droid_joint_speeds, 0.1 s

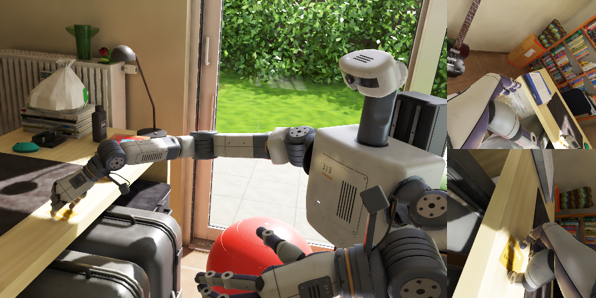R joints 66 57 -61 72 56 -48 -24, 714 -494 15, 28 -50 -82, 87 49 0, 30, tips 15 15 124, 15 77 125, 7 44 74, -10 40 66, -21 39 59. L joints 48 37 8 107 73 -85 84, 578 261 307, 25 -95 -18, -93 -29 25, 96, tips 15 12 123, 21 -106 124, 4 -106 125, -13 -107 122, -28 -104 102. Torso joints 512. Base. Camera 836 668 643, -46 -82 -35, -88 47 7

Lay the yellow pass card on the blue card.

[-0.04, -0.01, 0.00, -0.02, -0.01, 0.04, 0.01, 0.69, 0.000, 0.000, 0.000, 0.000, 0.000, 0.000, 0.000, 0.000, 0.000, 0.000, 0.000, 0.000, 0.000, 0.000, 0.000, 0.00, 0.00, -0.01, 0.00, 0.00, 0.00, 0.00, 0.00, 0.000, 0.000, 0.000, 0.000, 0.000, 0.000, 0.000, 0.000, 0.000, 0.000, 0.000, 0.000, 0.000, 0.000, 0.000, 0.000, 0.000, 0.000, 0.00]
